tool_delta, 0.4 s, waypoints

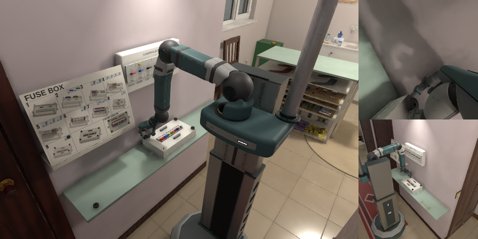R -179 856 1092, 3 98 21, -89 -7 44, 7, tips 11 31 124, 23 61 125, 7 45 63. Base. Camera 936, 1 56 83, 100 -3 0

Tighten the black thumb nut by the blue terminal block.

R498500500503518525493t514527489i496478491m500500500 B500500500
